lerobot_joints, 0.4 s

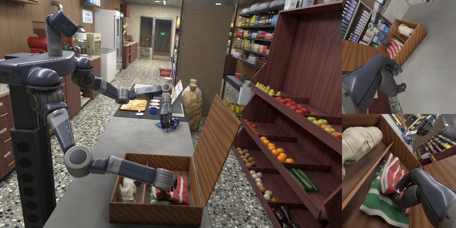R joints 40 59 -69 39 106 -77 -108, 584 -234 59, 18 20 -96, 0 98 21, 13, tips 15 33 123, 20 59 125, 4 62 125, -13 63 122, -29 65 110. L joints 42 65 -55 58 90 -94 -94, 565 241 188, 19 -9 -98, 18 98 -5, 31, tips 15 -24 124, 21 -69 126, 4 -69 125, -12 -70 122, -28 -72 109. Torso joints 630. Base. Camera 538 -1111 745, 4 94 -33, 100 -1 8
{"right_j1.pos": 40.1, "right_j2.pos": 59.0, "right_j3.pos": -68.7, "right_j4.pos": 39.2, "right_j5.pos": 105.9, "right_j6.pos": -76.7, "right_j7.pos": -107.7, "right_grip.pos": 13, "right_thumb_x.pos": 15.1, "right_thumb_y.pos": 32.6, "right_thumb_z.pos": 123.5, "right_index_x.pos": 20.5, "right_index_y.pos": 59.0, "right_index_z.pos": 125.4, "right_middle_x.pos": 4.0, "right_middle_y.pos": 61.9, "right_middle_z.pos": 124.9, "right_ring_x.pos": -13.1, "right_ring_y.pos": 62.6, "right_ring_z.pos": 122.0, "right_little_x.pos": -28.8, "right_little_y.pos": 64.5, "right_little_z.pos": 109.9, "left_j1.pos": 41.8, "left_j2.pos": 64.6, "left_j3.pos": -54.6, "left_j4.pos": 58.0, "left_j5.pos": 90.4, "left_j6.pos": -94.4, "left_j7.pos": -94.3, "left_grip.pos": 32, "left_thumb_x.pos": 14.6, "left_thumb_y.pos": -23.7, "left_thumb_z.pos": 124.1, "left_index_x.pos": 21.3, "left_index_y.pos": -69.3, "left_index_z.pos": 125.6, "left_middle_x.pos": 3.7, "left_middle_y.pos": -69.5, "left_middle_z.pos": 125.4, "left_ring_x.pos": -12.4, "left_ring_y.pos": -70.1, "left_ring_z.pos": 121.8, "left_little_x.pos": -27.7, "left_little_y.pos": -71.6, "left_little_z.pos": 109.2, "t1.pos": 629.5, "forward.pos": 0.0, "left.pos": 0.0, "turn_left.pos": 0.0}

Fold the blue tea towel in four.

{"right_j1.pos": 40.1, "right_j2.pos": 59.0, "right_j3.pos": -68.8, "right_j4.pos": 39.2, "right_j5.pos": 105.9, "right_j6.pos": -76.7, "right_j7.pos": -107.7, "right_grip.pos": 31, "right_thumb_x.pos": 15.1, "right_thumb_y.pos": 24.6, "right_thumb_z.pos": 124.5, "right_index_x.pos": 21.5, "right_index_y.pos": 69.0, "right_index_z.pos": 125.4, "right_middle_x.pos": 4.0, "right_middle_y.pos": 68.9, "right_middle_z.pos": 124.9, "right_ring_x.pos": -12.1, "right_ring_y.pos": 68.6, "right_ring_z.pos": 122.0, "right_little_x.pos": -27.8, "right_little_y.pos": 70.5, "right_little_z.pos": 108.9, "left_j1.pos": 41.8, "left_j2.pos": 64.6, "left_j3.pos": -54.6, "left_j4.pos": 58.0, "left_j5.pos": 90.4, "left_j6.pos": -94.4, "left_j7.pos": -94.3, "left_grip.pos": 32, "left_thumb_x.pos": 14.6, "left_thumb_y.pos": -23.8, "left_thumb_z.pos": 124.1, "left_index_x.pos": 21.3, "left_index_y.pos": -70.1, "left_index_z.pos": 125.5, "left_middle_x.pos": 3.8, "left_middle_y.pos": -69.8, "left_middle_z.pos": 125.5, "left_ring_x.pos": -12.2, "left_ring_y.pos": -69.4, "left_ring_z.pos": 121.7, "left_little_x.pos": -28.1, "left_little_y.pos": -70.8, "left_little_z.pos": 109.5, "t1.pos": 629.5, "forward.pos": 0.0, "left.pos": 0.0, "turn_left.pos": 0.0}
